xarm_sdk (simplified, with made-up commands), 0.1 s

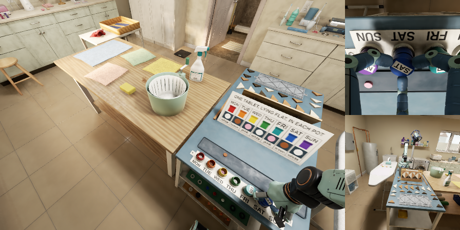R 320 -2 39, -1 0 -100, 54 84 0, 33, tips 0 -25 132, 21 13 130, -21 12 131. Base. Camera 37 256 665, 51 38 -77, 60 -80 0
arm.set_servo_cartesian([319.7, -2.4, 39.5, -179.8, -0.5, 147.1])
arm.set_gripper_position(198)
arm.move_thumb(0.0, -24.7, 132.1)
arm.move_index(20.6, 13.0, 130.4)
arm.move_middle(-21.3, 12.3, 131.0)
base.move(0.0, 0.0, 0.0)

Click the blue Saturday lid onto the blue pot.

arm.set_servo_cartesian([319.7, -2.4, 31.5, -179.7, -0.4, 147.0])
arm.set_gripper_position(109)
arm.move_thumb(0.0, -9.5, 122.9)
arm.move_index(-2.2, 0.9, 114.2)
arm.move_middle(1.1, 0.5, 114.0)
base.move(-0.1, 0.0, 0.0)
